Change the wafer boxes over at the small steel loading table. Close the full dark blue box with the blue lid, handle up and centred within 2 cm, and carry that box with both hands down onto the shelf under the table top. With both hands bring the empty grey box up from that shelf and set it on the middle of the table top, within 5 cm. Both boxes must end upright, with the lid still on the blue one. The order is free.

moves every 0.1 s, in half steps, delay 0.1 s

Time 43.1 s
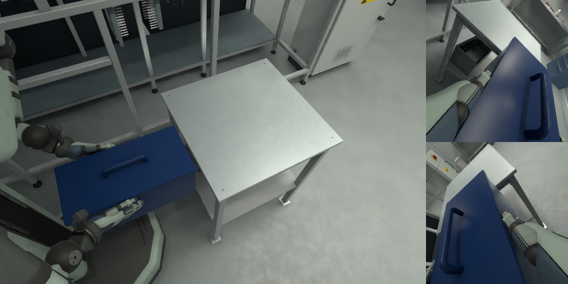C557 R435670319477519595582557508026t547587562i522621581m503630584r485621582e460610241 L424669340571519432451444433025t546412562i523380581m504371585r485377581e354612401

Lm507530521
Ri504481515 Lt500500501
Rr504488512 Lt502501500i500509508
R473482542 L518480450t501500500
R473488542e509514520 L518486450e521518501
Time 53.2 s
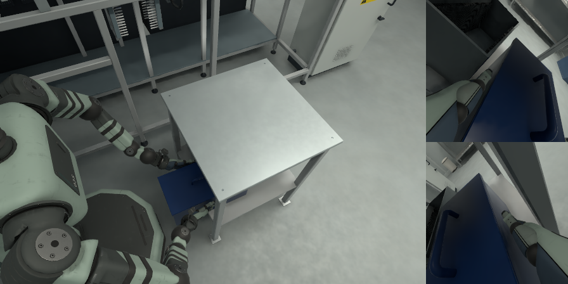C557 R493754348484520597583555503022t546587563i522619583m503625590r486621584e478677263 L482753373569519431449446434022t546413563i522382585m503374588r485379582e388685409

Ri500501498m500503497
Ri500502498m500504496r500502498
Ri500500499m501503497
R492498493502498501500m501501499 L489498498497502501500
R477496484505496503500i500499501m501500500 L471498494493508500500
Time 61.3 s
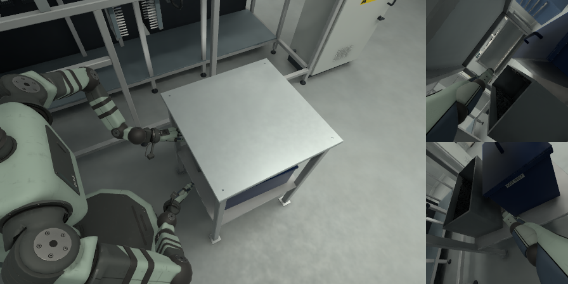C557 R468746362460513591576560525025t546587563i522620581m504629586r486622582e479676268 L469740408540590516416543467027t552417565i522382584m503373587r486379583e388666427

Lt460576532m500530513r503524515
Lt455557517i498515508m500523507r502516509
Lt463535502r501513506
Lr501507503
Lt491503499i500504501
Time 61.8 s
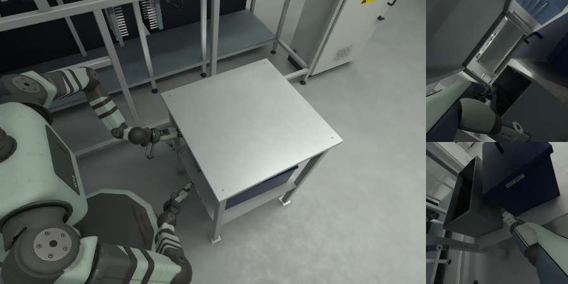C557 R468746362460513591576560525025t546587563i522620581m504629586r486622582e479676268 L469740408540590516416543467081t521504605i518409604m504409605r489405600e388666427

L512500507t496495500i500507501m500504500r500506500e499502497
L532504521t498491501i500509501m500508500r500508500
L545512529501500498500t500489500i500510500m500510500r500510500
L552516531t500489500i500510500m500511500r500510500
L541526525t500489500i500511500m500511500r500511500
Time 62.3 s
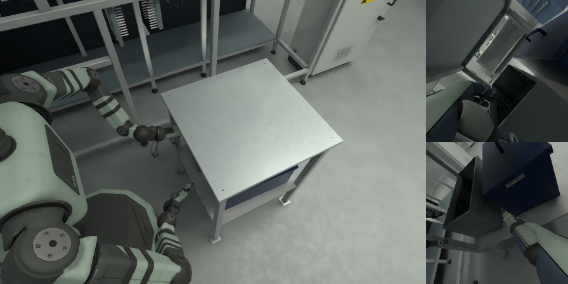C557 R468746362460513591576560525025t546587563i522620581m504629586r486622582e479676268 L474741412540590517416544467069t513500605i518421605m504417605r489417602e390666426

R498498499 L524538514498498499500t500490500i500511500m500511500r500511500
L510546506t500494500i500506500m500511500r500511500
L506542501t500496500i500505500m500505500r500505500
L503526499t500497500i500504500m500505500r500505500
L498510499t500501500i500501500m500501500
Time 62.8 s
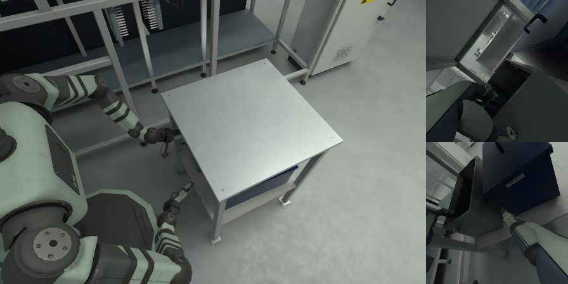C557 R468746362460513591576560525025t546587563i522620581m504629586r486622582e479676268 L481752416541590516417544466041t513488605i518434605m504433605r489433602e396671421

L500500500t501489498i500506499m500505499
Lt500499500i500501500m500502500
Lt500493499i500504500m500503500r500503500
Lt499501500i500500501m500501500r500502500
Lt500497500i500503500m500504500r500505500
Lt500497500i500505500m500505500r500505500
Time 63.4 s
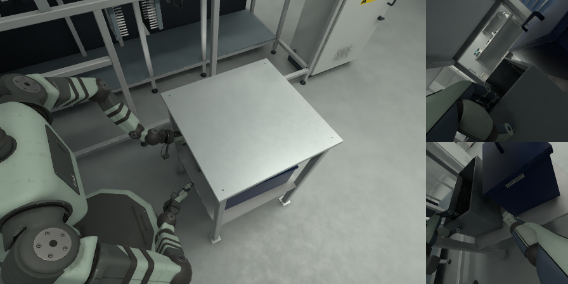C557 R468746362460513591576560525025t546587563i522620581m504629586r486622582e479676268 L481753416541590516417544466030t513481604i517439605m504438605r489438602e397672420

Li500505500r500505500
Lt500497500i500505500m500505500r500505500
Lt500497500i500505500m500505500r500505500
Li500505500m500505500r500505500
Lt500497500i500505500m500505500r500505500
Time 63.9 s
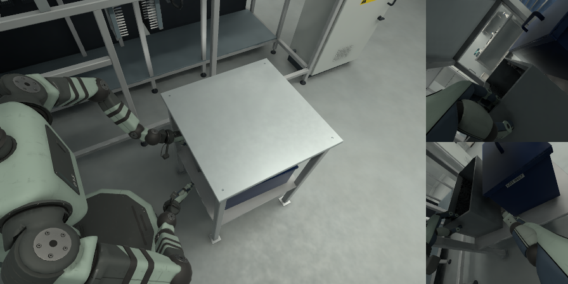C557 R468746362460513591576560525025t546587563i522620581m504629586r486622582e479676268 L481753416541590517417544466019t513477604i517446605m504445605r489445602e397672420

Lt500497500i500505500m500505500r500505500
Lt500497500i500505500m500505500r500505500
Lt500497500i500505500m500505500r500506500
Lt499496500i500506500m500505500r500506500
Li500501500m500505500r500500499
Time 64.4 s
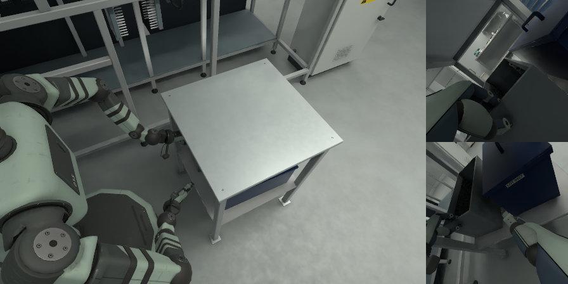C557 R468746362460513591576560525025t546587563i522620581m504629586r486622582e479676268 L481753416541590517417544466008t513473604i518453606m504453605r489452603e397672420

L497500498i500505498m500501499r500503499
Lt502482493i499517493m500504497r501504498
Lt505467483i498525487m500508495r501505498
Lt506460476i496528484m500510495r501506498
Li496525485r501505498
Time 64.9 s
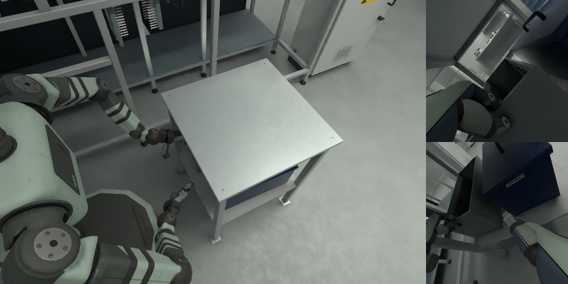C557 R468746362460513591576560525025t546587563i522620581m504629586r486622582e479676268 L482753417540590517417544466003t513472604i520455606m504457604r490455602e397672420

Lt506463477i497522487r501506497
Li498522487m503510494r501507497
hold
hold
L496500495
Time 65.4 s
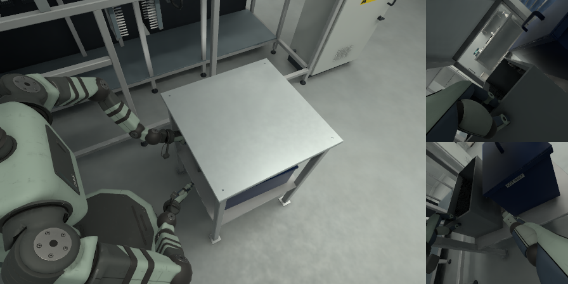C557 R468746362460513591576560525025t546587563i522620581m504629586r486622582e479676268 L481753416540590516417543466001t513469603i518457605m506456605r489455602e397672420

L498500480501492498500e500516488
L500498461501486498500e504524477
L502498445501482498500
L499498443501480498500r501509496
L484498444498484499500
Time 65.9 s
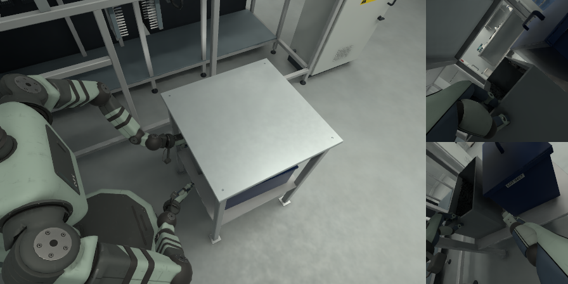C557 R468746362460513591576560525025t546587563i522620581m504629586r486622582e479676268 L482753411538590521420544459000t513470603i518457605m507456605r489454603e398675416

L466498445498490499500
L445498444501492498500
L433498441501494498500e488526474
L428498441t507465478r502510495e485530470
L430498442499494497500e484534465
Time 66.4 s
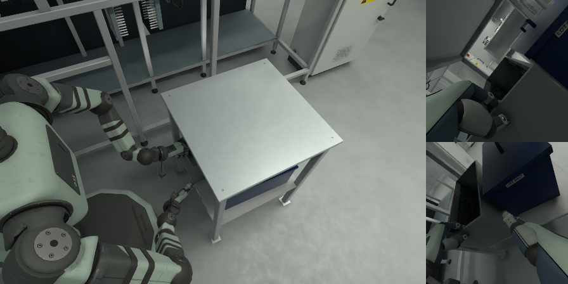C557 R468746362460513591576560525025t546587563i522620581m504629586r486622582e479676268 L472753398536590524424543452000t513469603i518457605m507456605r488455603e399681410

L429500439e460546453
L430500437498496499500e411558438
L428500441500494500500m497512493e384558426
L429498448503494499500e388546422
L440498457502494497500e416528434
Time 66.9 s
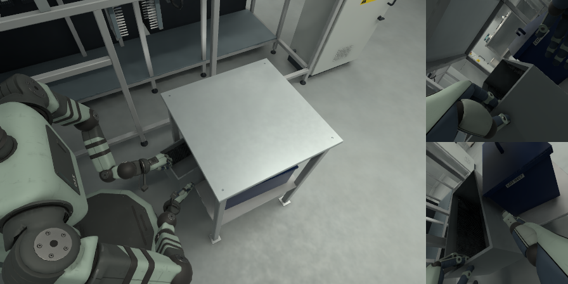C557 R468746362460513591576560525025t546587563i522620581m504629586r486622582e479676268 L455753383535590524426543448000t513469603i518456605m506456605r489455602e382692398

L454498468m499510494e441516451
L474498482501498498500e468506472
L488498493
Lm502508496
hold
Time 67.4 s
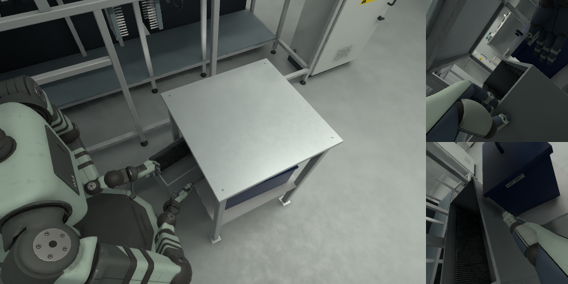C557 R468746362460513591576560525025t546587563i522620581m504629586r486622582e479676268 L446753376535590526427543447000t513469603i517456605m501456605r488456602e369696388

Lt505471485i499517491m502506497r502507497
Lt502490497i500506498m500502499r501502499
Lt500501500i501500500m499500500r499500500
Li500499500m499500500r500499500
Lt500500499m500499499
L498500499t500500499i499500499m500499499r500499499
Lt500502499i500498499m500497499r500497499
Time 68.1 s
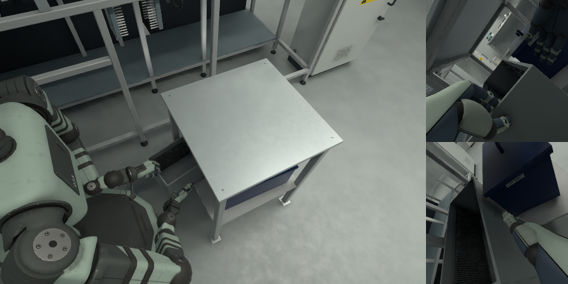C557 R468746362460513591576560525025t546587563i522620581m504629586r486622582e479676268 L445753376535590526427544447005t513472604i518454606m501455605r489454603e369696388

Lt500506500i500492499m499491499r500492499
Lt500509501i500487499m500489500r500489500
Lt500510502i500487501m501489501r500489500
Lt500506501i500492501m502493501r501493500
Lt500502501i500497501m502496501r501496500
